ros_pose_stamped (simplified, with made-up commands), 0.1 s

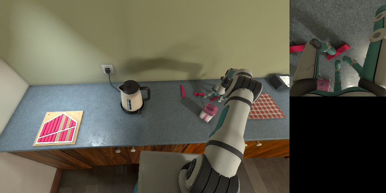R 676 -340 23, 1 -1 -100, -90 -43 0, 27, tips 0 -22 133, 112 -36 129, 12 17 133, -12 17 133, -109 -35 132. Base. Camera 17 189 905, 58 3 -81, 6 -100 0
pose: {position: {x: 0.6761, y: -0.3397, z: 0.0229}, orientation: {x: 0.845, y: -0.535, z: 0.007, w: 0.002}}
gripper: {position: 0.0270}
thumb: {thumb_x: 0.0000, thumb_y: -0.0217, thumb_z: 0.1326}
index: {index_x: 0.1125, index_y: -0.0362, index_z: 0.1293}
middle: {middle_x: 0.0124, middle_y: 0.0175, middle_z: 0.1326}
ring: {ring_x: -0.0123, ring_y: 0.0174, ring_z: 0.1326}
little: {little_x: -0.1094, little_y: -0.0354, little_z: 0.1324}
base: {forward: 0.0000, left: 0.0000, turn_left: 0.000}

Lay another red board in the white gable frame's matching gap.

pose: {position: {x: 0.6751, y: -0.3394, z: 0.0167}, orientation: {x: 0.843, y: -0.537, z: 0.008, w: 0.004}}
gripper: {position: 0.0271}
thumb: {thumb_x: 0.0000, thumb_y: -0.0218, thumb_z: 0.1327}
index: {index_x: 0.1121, index_y: -0.0365, index_z: 0.1292}
middle: {middle_x: 0.0125, middle_y: 0.0176, middle_z: 0.1325}
ring: {ring_x: -0.0123, ring_y: 0.0175, ring_z: 0.1325}
little: {little_x: -0.1130, little_y: -0.0365, little_z: 0.1288}
